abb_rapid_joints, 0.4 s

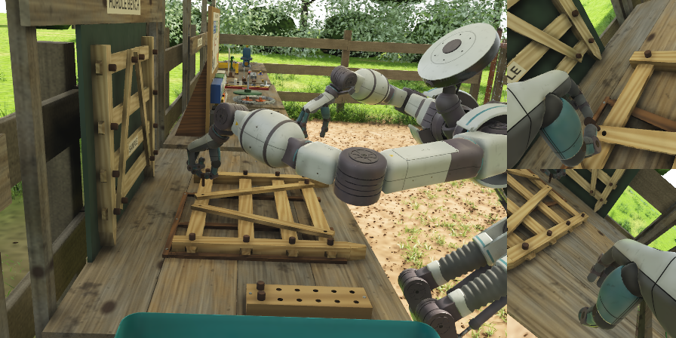R joints 144 100 -89 135 84 -72 27, 528 -425 159, -1 -1 -100, 98 17 -1, 52, tips 21 22 153, 30 94 155, 5 94 155. L joints 120 28 -75 78 72 -63 16, 945 25 92, 2 -1 -100, -84 55 -2, 4, tips 24 -40 133, 27 -72 135, 9 -54 81. Torso joints 271. Base. Camera 834 1540 588, -3 -96 -29, -100 2 5
T_ROB_R: MoveAbsJ [144.0,99.8,-89.4,135.0,84.3,-71.9,27.0], vmax, fine, tool0;
T_ROB_R: g_MoveTo 51.8;
T_ROB_R: Set_thumb [21.3,21.7,153.3];
T_ROB_R: Set_index [30.3,94.0,154.7];
T_ROB_R: Set_middle [5.4,93.9,154.5];
T_ROB_L: MoveAbsJ [120.4,28.3,-75.4,77.5,71.9,-63.2,16.0], vmax, fine, tool0;
T_ROB_L: g_MoveTo 3.5;
T_ROB_L: Set_thumb [24.3,-39.5,132.8];
T_ROB_L: Set_index [27.3,-72.4,135.4];
T_ROB_L: Set_middle [9.0,-54.5,81.3];
Set_torso [271.2];
Set_base [0.0,0.0,0.0];

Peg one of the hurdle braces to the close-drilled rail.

T_ROB_R: g_MoveTo 51.7;
T_ROB_R: Set_thumb [21.2,21.9,153.3];
T_ROB_R: Set_index [30.2,94.1,154.7];
T_ROB_R: Set_middle [5.5,93.9,154.5];
T_ROB_L: MoveAbsJ [119.8,28.4,-75.4,77.7,71.3,-62.5,16.2], vmax, fine, tool0;
T_ROB_L: g_MoveTo 0.0;
T_ROB_L: Set_thumb [24.8,-42.6,131.8];
T_ROB_L: Set_index [27.8,-69.2,134.1];
T_ROB_L: Set_middle [9.0,-54.5,81.2];
Set_base [0.1,0.1,0.0];
